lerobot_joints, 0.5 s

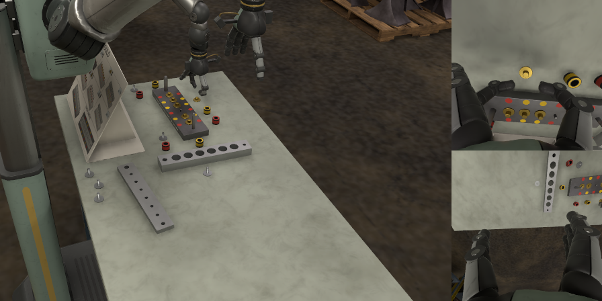R joints -35 138 48 111 -76 35 59, 487 -274 417, 0 0 -100, 0 100 0, 126, tips 0 -75 145, 23 74 147, 0 74 147, -23 74 147. L joints 91 28 -129 84 -52 4 -119, 552 220 43, 0 0 -100, 7 -100 0, 37, tips 0 28 129, 23 -101 130, 0 -26 131, -23 -101 131. Torso joints 877. Base. Camera -77 -1306 1008, 36 71 -60, 91 -41 6
{"right_j1.pos": -35.4, "right_j2.pos": 138.3, "right_j3.pos": 48.2, "right_j4.pos": 110.8, "right_j5.pos": -75.8, "right_j6.pos": 35.0, "right_j7.pos": 58.8, "right_grip.pos": 100, "right_thumb_x.pos": 0.0, "right_thumb_y.pos": -75.3, "right_thumb_z.pos": 145.1, "right_index_x.pos": 23.0, "right_index_y.pos": 73.6, "right_index_z.pos": 146.7, "right_middle_x.pos": 0.0, "right_middle_y.pos": 73.6, "right_middle_z.pos": 146.7, "right_ring_x.pos": -23.0, "right_ring_y.pos": 73.7, "right_ring_z.pos": 146.7, "left_j1.pos": 90.6, "left_j2.pos": 28.2, "left_j3.pos": -128.5, "left_j4.pos": 84.3, "left_j5.pos": -52.0, "left_j6.pos": 4.0, "left_j7.pos": -118.7, "left_grip.pos": 29, "left_thumb_x.pos": 0.0, "left_thumb_y.pos": 28.2, "left_thumb_z.pos": 129.3, "left_index_x.pos": 23.0, "left_index_y.pos": -101.3, "left_index_z.pos": 130.4, "left_middle_x.pos": 0.0, "left_middle_y.pos": -26.1, "left_middle_z.pos": 130.6, "left_ring_x.pos": -23.0, "left_ring_y.pos": -100.9, "left_ring_z.pos": 130.8, "t1.pos": 876.7, "forward.pos": 0.0, "left.pos": 0.0, "turn_left.pos": 0.0}

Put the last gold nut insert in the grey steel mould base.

{"right_j1.pos": -35.7, "right_j2.pos": 138.2, "right_j3.pos": 48.1, "right_j4.pos": 110.9, "right_j5.pos": -75.5, "right_j6.pos": 34.6, "right_j7.pos": 59.0, "right_grip.pos": 100, "right_thumb_x.pos": 0.0, "right_thumb_y.pos": -75.3, "right_thumb_z.pos": 145.1, "right_index_x.pos": 23.0, "right_index_y.pos": 73.6, "right_index_z.pos": 146.8, "right_middle_x.pos": 0.0, "right_middle_y.pos": 73.6, "right_middle_z.pos": 146.8, "right_ring_x.pos": -23.0, "right_ring_y.pos": 73.6, "right_ring_z.pos": 146.8, "left_j1.pos": 86.0, "left_j2.pos": 28.8, "left_j3.pos": -125.4, "left_j4.pos": 80.9, "left_j5.pos": -52.6, "left_j6.pos": 2.0, "left_j7.pos": -121.9, "left_grip.pos": 29, "left_thumb_x.pos": 0.0, "left_thumb_y.pos": 28.1, "left_thumb_z.pos": 129.3, "left_index_x.pos": 23.0, "left_index_y.pos": -103.2, "left_index_z.pos": 129.3, "left_middle_x.pos": 0.0, "left_middle_y.pos": -26.0, "left_middle_z.pos": 130.5, "left_ring_x.pos": -23.0, "left_ring_y.pos": -102.5, "left_ring_z.pos": 129.3, "t1.pos": 879.7, "forward.pos": 0.0, "left.pos": 0.1, "turn_left.pos": 0.0}
